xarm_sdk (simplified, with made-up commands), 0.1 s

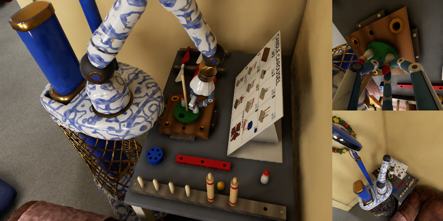R 305 190 872, -25 -13 -96, 82 -55 -14, 21, tips 0 -20 146, 15 8 146, -16 9 146. Base. Camera 685 -429 1694, -43 49 -75, 84 52 -14
arm.set_servo_cartesian([304.8, 190.5, 872.1, -171.5, 14.2, 58.0])
arm.set_gripper_position(128)
arm.move_thumb(0.0, -20.4, 146.1)
arm.move_index(15.2, 8.1, 146.1)
arm.move_middle(-16.3, 8.7, 145.9)
base.move(0.0, 0.0, 0.0)

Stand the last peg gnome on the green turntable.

arm.set_servo_cartesian([304.8, 190.6, 879.4, -171.5, 14.2, 58.0])
arm.set_gripper_position(269)
arm.move_thumb(0.0, -31.2, 146.1)
arm.move_index(26.8, 14.8, 146.0)
arm.move_middle(-27.0, 15.6, 146.0)
base.move(0.1, 0.0, 0.0)
